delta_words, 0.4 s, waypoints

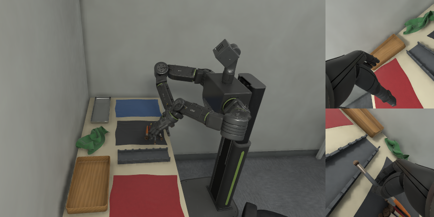R 23 986 1255, 0 100 -1, -99 0 -14, 5, tips 14 28 104, 17 48 106, 4 45 105, -10 44 102, -24 42 92. L 42 780 1003, 0 100 0, 98 0 22, 81, tips 13 10 103, 18 -89 104, 3 -90 105, -11 -90 102, -24 -88 86. Base. Camera 1069, 4 52 85, 100 -7 0

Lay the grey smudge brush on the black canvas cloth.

R left 36 up 2 away 134 tipnear 1 close 5t499512497i500492497m500495497r500499499l500500500 L away 1 tipaway 0
